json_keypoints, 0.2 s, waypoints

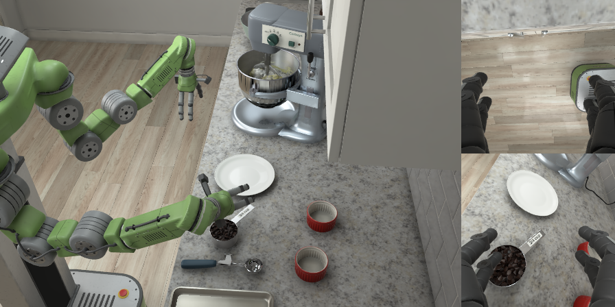R 644 -45 145, 20 76 -62, 87 15 46, 105, tips 18 -61 147, 18 60 147, -18 60 147, -18 -60 147. L 417 550 32, 3 1 -100, -9 -100 -2, 126, tips 18 74 147, 18 -74 147, -18 -74 147, -18 74 147. Camera 793 -962 1136, -11 74 -66, 99 12 -3
{"right": {"points": [619.8, -136.7, 218.5, 588.8, -54.3, 115.7, 698.4, -36.0, 173.5], "thumb": [18.4, -60.7, 146.6], "index": [18.4, 60.5, 146.6], "middle": [-18.4, 60.5, 146.6], "ring": [-18.4, -60.5, 146.6]}, "left": {"points": [413.4, 548.7, 151.9, 410.2, 477.7, 30.8, 423.3, 623.2, 33.2], "thumb": [18.4, 74.0, 146.6], "index": [18.4, -74.1, 146.5], "middle": [-18.4, -74.1, 146.5], "ring": [-18.4, 74.1, 146.5]}}

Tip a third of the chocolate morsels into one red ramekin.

{"right": {"points": [616.5, -160.3, 224.3, 571.2, -78.5, 126.5, 693.7, -75.3, 152.6], "thumb": [18.4, -60.8, 146.2], "index": [18.4, 60.8, 146.9], "middle": [-18.4, 60.8, 146.9], "ring": [-18.4, -60.8, 146.9]}, "left": {"points": [414.1, 548.6, 151.4, 409.8, 477.2, 30.5, 424.2, 622.6, 32.4]}}
